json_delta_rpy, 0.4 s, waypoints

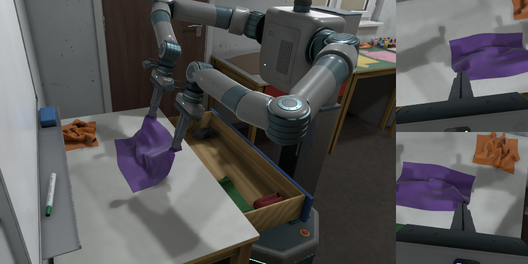R 607 -150 907, 30 0 -95, 0 -100 0, 2. L 607 108 905, 30 0 -95, 0 -100 0, 2. Base. Camera 957 942 1469, -40 -77 -49, -90 44 5

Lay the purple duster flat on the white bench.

{"right": {"position": {"x": -50.8, "y": -0.2, "z": -59.3}, "rotation": {"roll": 0.3, "pitch": -6.7, "yaw": 0.0}, "grip": 0.01}, "left": {"position": {"x": -49.9, "y": -0.7, "z": -59.0}, "rotation": {"roll": -0.1, "pitch": -6.2, "yaw": 0.0}, "grip": 0.01}, "base": {"forward": -0.1, "left": 0.1, "turn_left": 0.0}}
